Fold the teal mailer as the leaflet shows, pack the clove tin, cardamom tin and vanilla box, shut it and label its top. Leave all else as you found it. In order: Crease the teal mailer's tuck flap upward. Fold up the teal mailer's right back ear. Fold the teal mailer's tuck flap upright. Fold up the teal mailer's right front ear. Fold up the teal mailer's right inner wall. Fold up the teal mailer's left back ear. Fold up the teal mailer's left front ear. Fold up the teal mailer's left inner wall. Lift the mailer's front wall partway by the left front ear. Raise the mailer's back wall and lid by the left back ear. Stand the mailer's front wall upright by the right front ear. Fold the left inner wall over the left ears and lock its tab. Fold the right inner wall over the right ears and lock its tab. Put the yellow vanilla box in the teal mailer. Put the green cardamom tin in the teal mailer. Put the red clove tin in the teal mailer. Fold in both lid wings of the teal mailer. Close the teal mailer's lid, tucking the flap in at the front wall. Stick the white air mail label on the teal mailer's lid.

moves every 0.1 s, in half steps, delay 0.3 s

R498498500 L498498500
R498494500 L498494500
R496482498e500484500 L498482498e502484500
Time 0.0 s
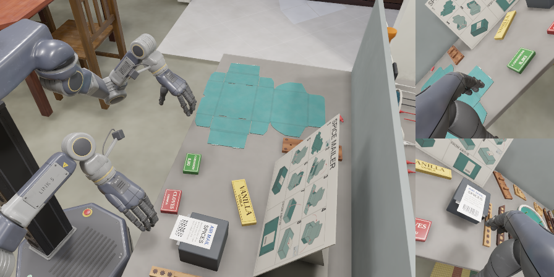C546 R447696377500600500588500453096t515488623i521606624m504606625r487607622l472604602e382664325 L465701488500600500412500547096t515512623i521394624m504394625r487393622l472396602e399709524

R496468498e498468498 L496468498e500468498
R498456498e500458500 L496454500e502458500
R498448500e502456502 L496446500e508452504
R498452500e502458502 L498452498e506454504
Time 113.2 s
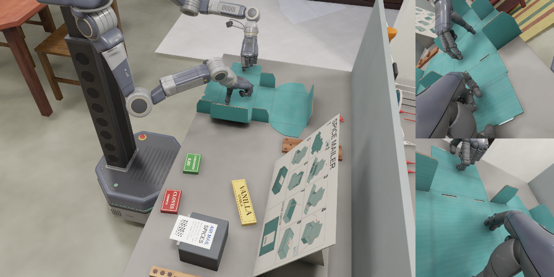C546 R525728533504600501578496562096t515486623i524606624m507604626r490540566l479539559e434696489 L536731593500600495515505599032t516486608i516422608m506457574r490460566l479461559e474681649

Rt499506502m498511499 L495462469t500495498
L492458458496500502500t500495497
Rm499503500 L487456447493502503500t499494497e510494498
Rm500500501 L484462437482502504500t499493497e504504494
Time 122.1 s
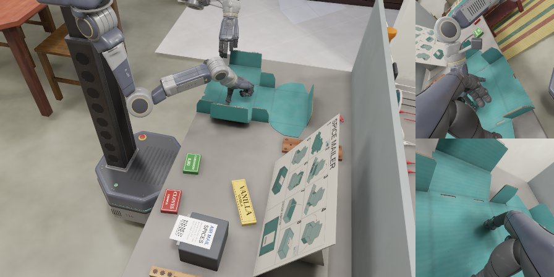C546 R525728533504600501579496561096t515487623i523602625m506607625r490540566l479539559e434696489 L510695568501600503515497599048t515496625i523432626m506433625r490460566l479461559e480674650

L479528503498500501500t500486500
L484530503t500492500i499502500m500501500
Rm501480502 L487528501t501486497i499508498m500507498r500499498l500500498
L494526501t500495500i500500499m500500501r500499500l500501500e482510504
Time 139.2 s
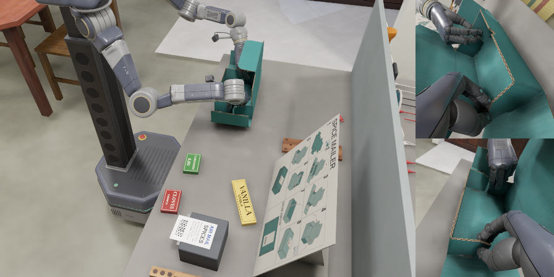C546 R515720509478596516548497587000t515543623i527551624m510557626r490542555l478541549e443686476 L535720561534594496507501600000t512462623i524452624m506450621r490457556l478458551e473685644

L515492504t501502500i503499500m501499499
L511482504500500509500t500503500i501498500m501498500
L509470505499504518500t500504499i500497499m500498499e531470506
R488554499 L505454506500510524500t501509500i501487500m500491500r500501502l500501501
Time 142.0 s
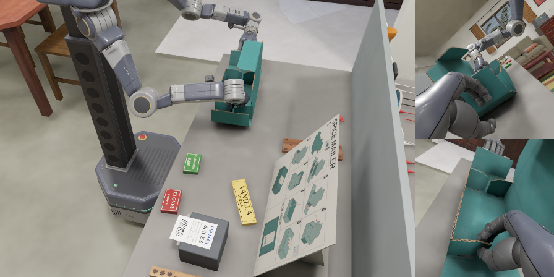C546 R515720509478596515548497587000t515543623i527551624m510558626r490542555l479541549e442686476 L532719590485574435517567572028t515474624i524431626m507432625r490460566l478461560e475683644

L495468460
L494464452501498502500
L491468447
L490480434m500493503
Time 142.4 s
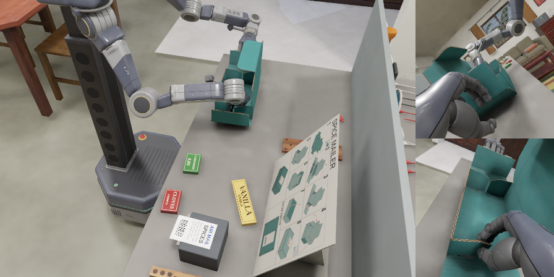C546 R515720509478596515548497587000t515543623i527551624m510558626r490542555l479541549e442686476 L531718587485574435517567572028t515474624i524431626m506432625r490460566l478461560e474684643

L487492423i501492502m500487505e496510486
L487504418i501486503m500480507
L486510427i501486503m500482505
L493504457506500499500i500495501m500496501
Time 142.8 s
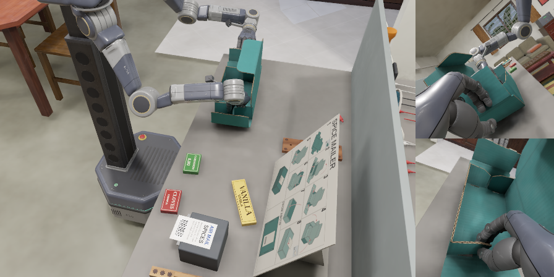C546 R515720509478596515550497587000t514543623i527550624m510558626r490542555l479541547e442686476 L529710580487573433516568572015t515474624i523443622m506447620r490460566l478461560e470687643

R488542503496498506500 L493506470510500498500i500501500
L495512476520500495500i500504499m500502500
L497518479532500492500
L497522484538500491500m500505499
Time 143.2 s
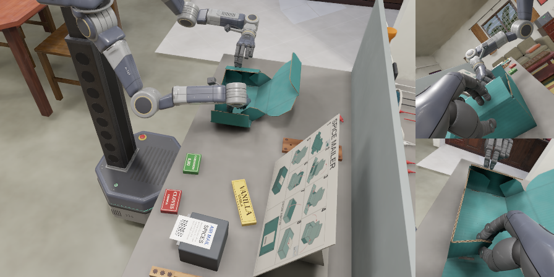C546 R515721509474595518549497587000t514545622i527551624m511560626r490542556l478542550e443685476 L526710566485575435517566573031t515474624i524428626m506428626r490460566l478461560e470689639

L497532484541500492500i500502500m500506499
L497544484541500494500i500503500m500507499e519484509
L498554486541500494500m500508500
L499558489532502494500i499503501m500509500
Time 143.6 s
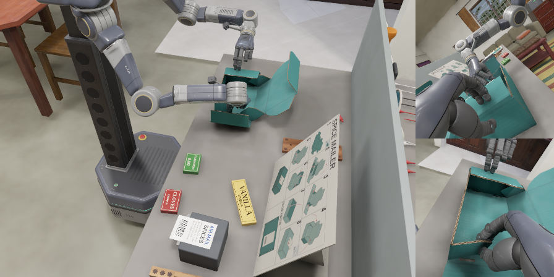C546 R514721509473595517548498587000t514545622i527550624m511560626r490542556l478542550e444685477 L526710563490586450519551584032t515474624i524430625m506426626r490460566l478461560e472687641

L499556494m500510500
Li499504502m500511500
Lm500511499
hold
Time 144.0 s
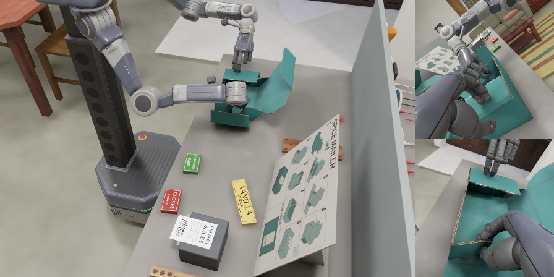C546 R514721509473595517548498587000t513546622i527550624m511560626r490542556l478542550e444685477 L525710562494594467521533592031t515474624i524430624m506427625r490460566l478461560e476683642

L503550501513500500500m501511498
R495536498 Lm501512497
R497526497
R499518498496500500500 Lm500512497
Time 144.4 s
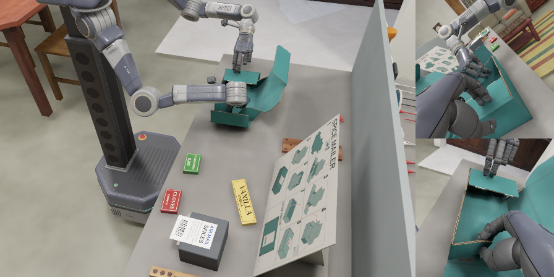C546 R514721509473595517549498587000t514546622i527550624m511560626r490542556l478542550e444685477 L525710561494594467521533592029t515474624i524432626m506428627r490460566l478461560e476683642

R499510498493500494500 Li499502500
R497506497490500487500 Lm499512497
R496506495486500478500 Lm499512497
R494506496483500473500 Lm499512497
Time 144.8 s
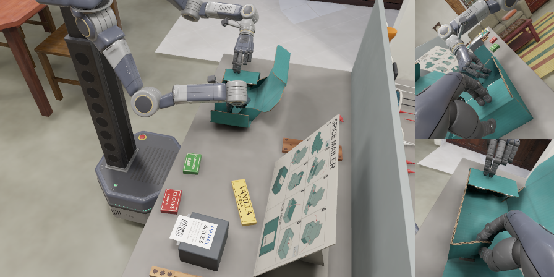C546 R514721509473595516549499587000t514545622i527550624m511560626r490542556l478542550e444685477 L525710561493594467521534592028t515474624i524432626m507430626r490460566l478461560e476683642

R492506497483498468500 Lm499513497
R491508495483498468500 Li499501500
R491508495482498471500
R491510495484498474500t507532481m494481489r499501499 Li499500500
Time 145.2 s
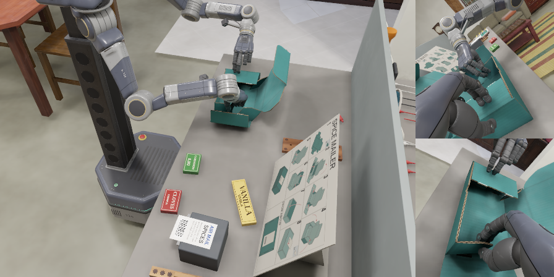C546 R514721508493600504549500587000t513544622i527550624m511559626r490542556l478542550e435691478 L525710561493594467521533592028t515474624i524433625m507430625r490460566l478461560e476683642

R492510497487498477500
R493516499491500484500 L501542502511498499500i500500501
R496524500t508534480m495483490 L497530495507500501500
R495528498 L497518495499500503500i500499502m499513498
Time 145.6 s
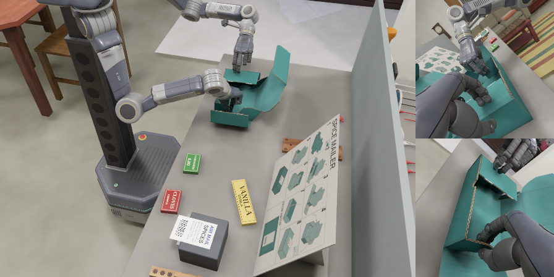C546 R514720507511599495549499587000t513543623i527550624m510557626r490543556l478542550e429695480 L525710561493594467522533592028t515474624i523433625m506431625r490460566l478461560e476683642

R495534498t508533481m495482489 L501506502486500504500i500496502
R494536496 L503500512477498506500m500508499
R494534496 L505500520470498507500i500499500m500504500
L506502523468500508500i500500499m501500500
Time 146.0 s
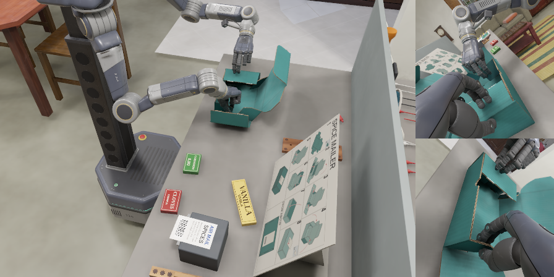C546 R514721507516599493549499587000t511543623i526549623m509557626r490543556l478542550e425697483 L525710560492593463521538590025t515474624i523433626m506437624r490460566l478461560e475684641

L508502527468500508500t501497499m500497500
L509504529475500507500m500496500
L508508532485500505500m500494501e501496506
L510510535m500494501
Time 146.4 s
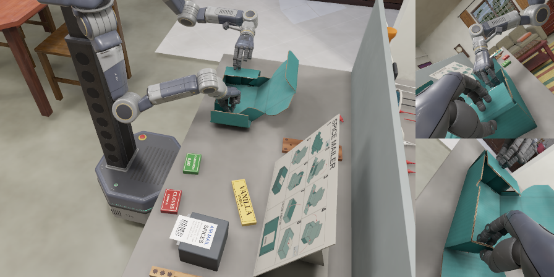C546 R513721507516598492549499587000t509542622i525548623m504557625r489543556l478542550e424697483 L525709564487581443518558579025t514477625i523432626m506441624r490460566l478461560e471688640

L511512543498500501500m500495501
L512516545t500501500m500496501
L510520542
L509524540
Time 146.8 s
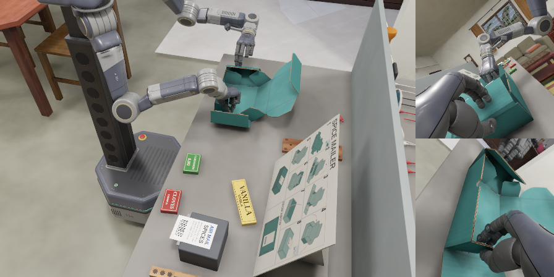C546 R513721507516598492549499587000t509542622i525548623m504557625r489543556l478542550e424697483 L527710571485574435516567572026t515474624i523432625m506434624r490460566l478461560e470688641

L509526540
L509496533508500498500
L506440517520500495500e502482532
L500408500530502493500e504474538
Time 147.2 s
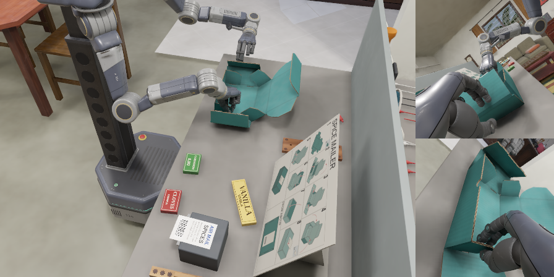C546 R513721507516598492549499587000t509542622i525548623m504557625r489543556l478542550e424697483 L530715581485574434516568572028t515475624i523432625m506432625r490460566l478461560e471687642

L496410486534500493500e512470532
L495430469536500492500
L491454451536500492500
L488472435536500492500
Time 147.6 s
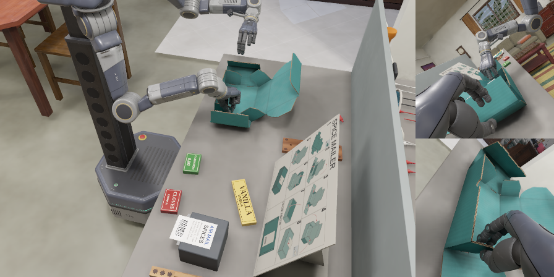C546 R513721507516598492549499587000t509542622i525548623m504557625r490543556l478542550e424697483 L530702585488584447519554582028t515475624i523432625m506431625r490460566l478461560e472683648

L485482423536500492500
L496492418534496489500e549462482
L514504421530492484500
L542516432524486480500
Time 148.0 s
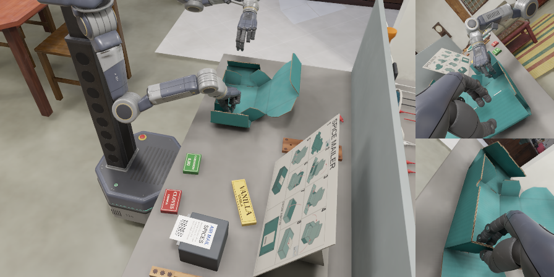C546 R513721507516598492549499587000t509542622i525548623m504557625r489543556l478542550e424697483 L528693575494596473522528594028t515475624i523432625m506431625r490460566l478461560e478676650

L571524450515480475500
L579526466508480474500
L567524478505484478500
L545518488501488484500e507496492
